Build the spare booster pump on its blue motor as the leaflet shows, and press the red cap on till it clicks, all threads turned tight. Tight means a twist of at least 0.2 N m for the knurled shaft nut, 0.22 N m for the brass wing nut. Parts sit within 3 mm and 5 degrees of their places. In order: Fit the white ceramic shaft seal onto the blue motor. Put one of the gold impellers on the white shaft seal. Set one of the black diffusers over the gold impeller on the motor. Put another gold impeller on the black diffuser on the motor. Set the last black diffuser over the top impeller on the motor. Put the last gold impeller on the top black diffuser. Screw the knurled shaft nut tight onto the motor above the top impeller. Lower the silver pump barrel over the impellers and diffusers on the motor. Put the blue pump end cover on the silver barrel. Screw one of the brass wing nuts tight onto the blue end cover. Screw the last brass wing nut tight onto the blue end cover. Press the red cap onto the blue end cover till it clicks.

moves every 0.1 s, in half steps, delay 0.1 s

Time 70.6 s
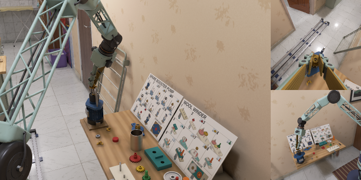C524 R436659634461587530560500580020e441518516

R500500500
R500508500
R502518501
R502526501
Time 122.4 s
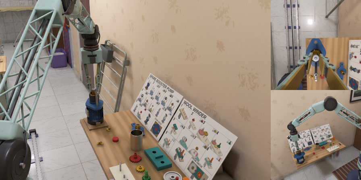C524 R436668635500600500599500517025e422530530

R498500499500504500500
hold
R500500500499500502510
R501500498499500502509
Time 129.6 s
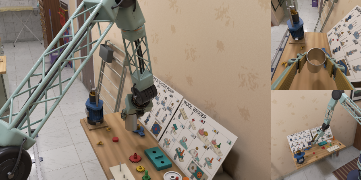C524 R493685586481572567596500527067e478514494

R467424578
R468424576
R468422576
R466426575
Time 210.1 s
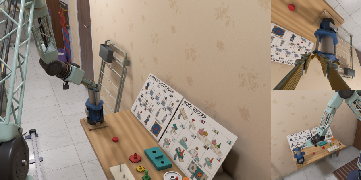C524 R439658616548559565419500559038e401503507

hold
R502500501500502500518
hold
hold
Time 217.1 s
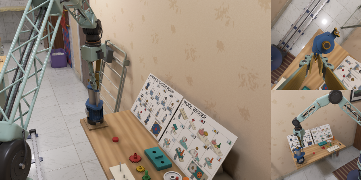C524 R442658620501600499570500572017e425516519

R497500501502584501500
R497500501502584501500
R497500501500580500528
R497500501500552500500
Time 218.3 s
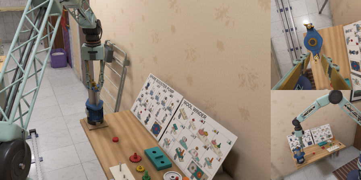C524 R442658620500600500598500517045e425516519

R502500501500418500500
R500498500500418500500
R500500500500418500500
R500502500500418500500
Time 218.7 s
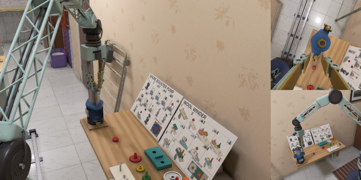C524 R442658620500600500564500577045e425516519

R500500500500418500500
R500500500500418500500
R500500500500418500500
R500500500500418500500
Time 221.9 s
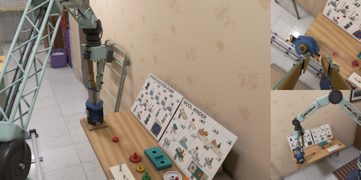C524 R442658620500600500589500455045e425516519

hold
hold
R500500500500502500466
hold
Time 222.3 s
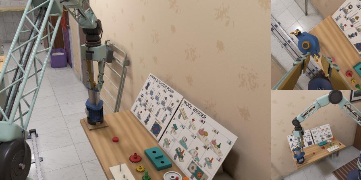C524 R442658620500600500592500460045e425516519

hold
hold
hold
hold
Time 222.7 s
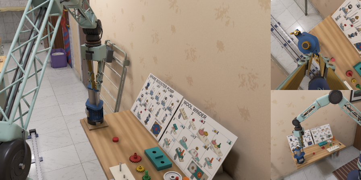C524 R442658620500600500592500460017e425516519

hold
hold
R497500501500500500493
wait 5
R497500501500534500500
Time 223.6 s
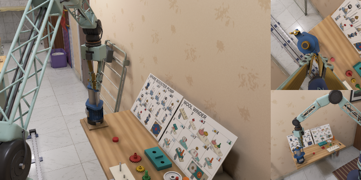C524 R442658620500600500591500458017e425516519

R497500501500568500500
R497500501500582500500
R497500501500584500500
R497500501500584500500
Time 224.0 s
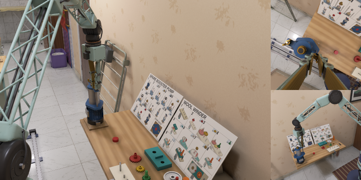C524 R442658620501600500557500418017e425516519

R498500499500584500500
R498500499500584500500
R498500499500582500500
R498500499502582501500
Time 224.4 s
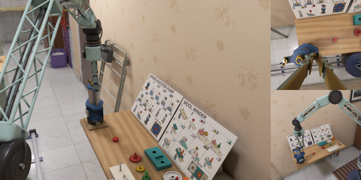C524 R442658620501600500499500400017e425516519

R498500499502584501500
R498500499500584500500
R498500499499584502500
R498500499499584502500
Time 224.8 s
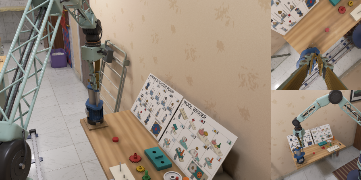C524 R442658620501600500441500420017e425516519

R498500499500582500500
R498500499500582500500
R498500499500584500500
R498500499499584502500
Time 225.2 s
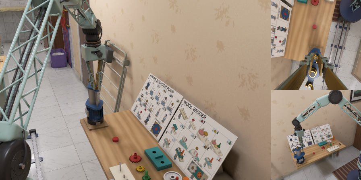C524 R442658621501600500405501469017e425516519

R498500499499584502500
R498500499500584500500
R498500499502582501500
R498500499500582500500
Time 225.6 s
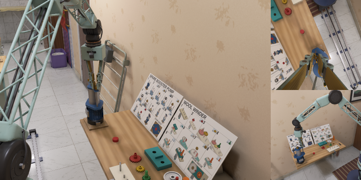C524 R442658621501600500405501530017e425516519

R498500499499584502500
R498500499499584502500
R498500499502582501500
R498500499500584500500
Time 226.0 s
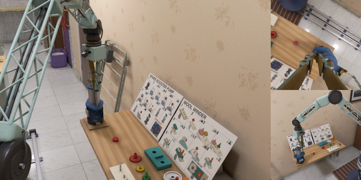C524 R442658620501600500446500584017e425516519

R498500499500584500500
R498500499499582502500
R498500499500582500500
R497500501500584500500
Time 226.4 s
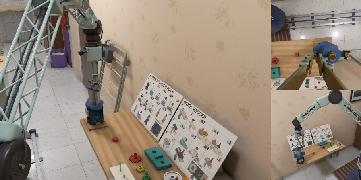C524 R442658620500600500497500600017e425516519

R497500501500584500500
R497500501502582501500
R498500499502582501500
R497500501502584501500
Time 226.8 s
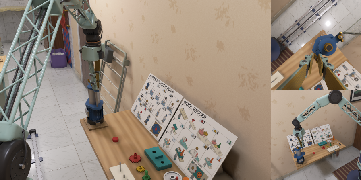C524 R442658620501600500556500583017e425516519

R497500501499584502500
R497500501500582500500
R497500501502582501500
R497500501502582501500
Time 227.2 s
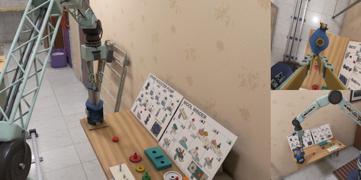C524 R442659620501600500594499535017e425516519

R497500501500572500528
R497500501500542500500
hold
hold
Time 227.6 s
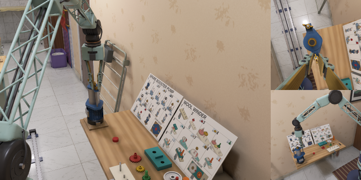C524 R442658620501600500600499502034e424516519

hold
hold
R500500500500490500500
R500500500500460500500
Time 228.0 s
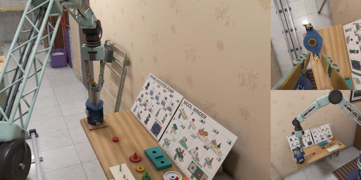C524 R442659620500600500600500505045e425516519

R500500500499432502500
R500500500499418502500
R500500500500416500500
R500500500500418500500
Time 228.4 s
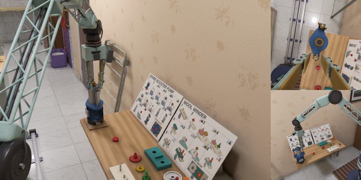C524 R442659620500600500582500558045e425516519

R500500500500418500500
R502500501500418500500
R500500500500418500500
R500500500500418500500
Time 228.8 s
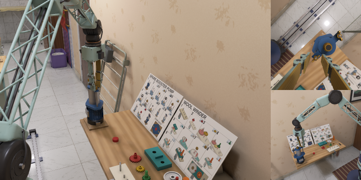C524 R442658621500600500533500594045e425516519

R500500500500418500500
R500500500500418500500
R500500500500418500500
R500500500500418500500
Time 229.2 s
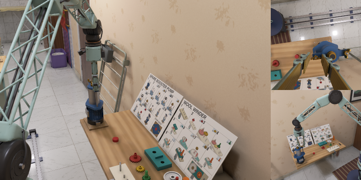C524 R442659621500600500472500596045e425516519

R500500500500418500500
R500500500500418500500
R500500500500418500500
R500500500500418500500
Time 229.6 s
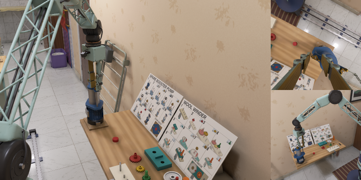C524 R442659621500600500421500562045e425516519

R500500500500418500500
R500500500498420499500
R500500500498420499500
R500500500500418500500
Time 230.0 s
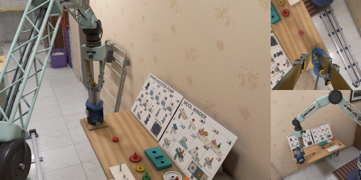C524 R442659621500600500400500497045e425516519

R500500500500418500500
R501498498500418500500
R500500500500418500500
R500502500500418500500
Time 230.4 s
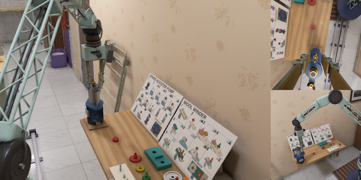C524 R442658620500600500420500440045e425516519

R500500500500418500500
R500500500500418500500
R500500500500418500500
R500500500500418500500
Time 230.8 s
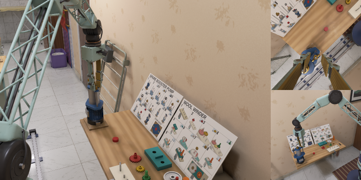C524 R442659620500600500471500404045e425516519

R500500500500418500500
R500500500500418500500
R500500500500420500500
R500500500500420500500
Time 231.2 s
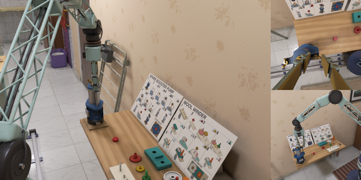C524 R442659620500600500524500403045e425516519

R500500500500418500500
R500500500500418500500
R500500500500418500500
R500500500500418500500
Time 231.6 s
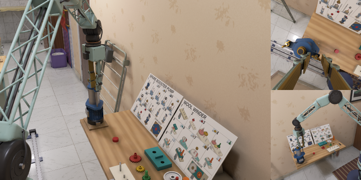C524 R442658620500600500581500441045e425516519

R500500500500434500500
R500500500500466500500
hold
hold
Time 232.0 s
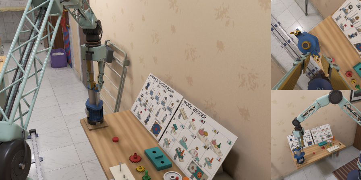C524 R442658620500600500592500461045e425516519

R500500500500502500466
hold
hold
hold
hold
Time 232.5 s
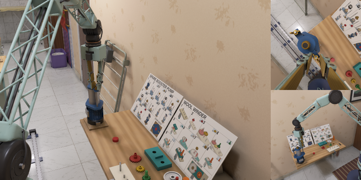C524 R442659620500600500592500461017e425516519

hold
hold
R499500502500500500493
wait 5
R499500502500534500500
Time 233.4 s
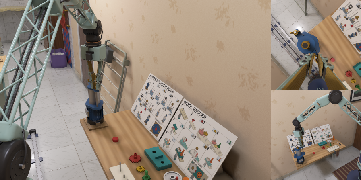C524 R442659620500600500592500461017e425516519

R499500502500570500500
R499500502500584500500
R499500502500582500500
R499500502500582500500
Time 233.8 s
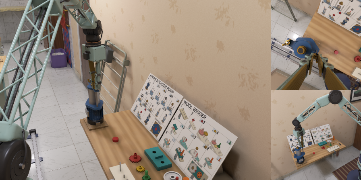C524 R442659620500600500551500414017e425516519

R499500502500584500500
R499500502500584500500
R500500500500582500500
R500500500500584500500
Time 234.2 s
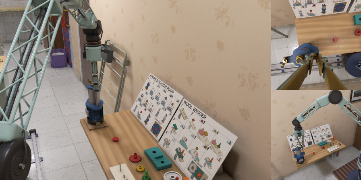C524 R442659620500600500499500400017e425516519

R500500500500584500500
R498500499500582500500
R498500499500582500500
R498500499500582500500
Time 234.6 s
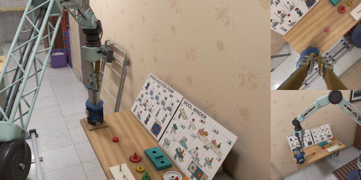C524 R442659621500600500441500420017e425516519

R500500500500582500500
R498500499500582500500
R498500499500582500500
R498500499500582500500
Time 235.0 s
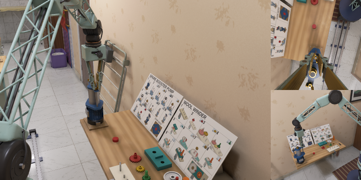C524 R442659621500600500405500469017e425516519

R498500499500582500500
R498500499500582500500
R498500499500582500500
R498500499500582500500
